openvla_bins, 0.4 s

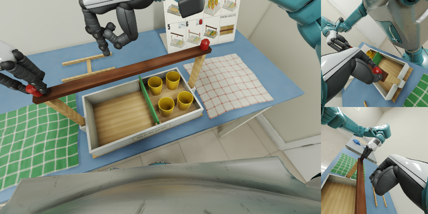R -111 -119 263, -33 51 79, -94 -20 -27, 0, tips 21 44 81, 18 48 125, 6 43 74. L -270 -39 270, 0 47 88, -100 1 0, 10, tips 16 -28 124, 16 -61 126, 7 -44 67. Base. Camera 492, 0 -47 -88

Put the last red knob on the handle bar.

128 128 128 128 128 128 0 128 128 128 128 128 128 128 128 128 128 129 130 128 128 128 0 128 128 128 128 128 128 128 128 128 128 128 128
